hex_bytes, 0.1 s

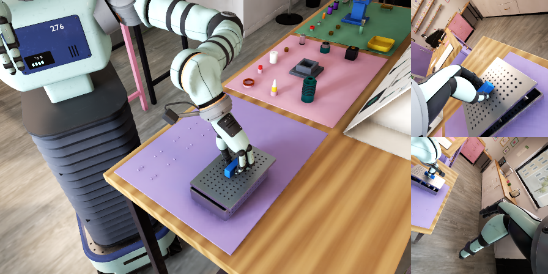R -352 249 519, 0 100 0, 43 0 -90, 81, tips 13 -10 103, 18 89 104, 3 89 105. L 17 491 450, -2 100 5, -74 -5 67, 9, tips 13 -29 105, 18 -51 105, 3 -50 106. Base. Camera 571, -5 67 74, 100 8 0

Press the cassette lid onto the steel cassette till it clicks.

80080080080080080000080080080080080080080080080080180C8307EC7FB80CFFF800800800800800800800800800800800800
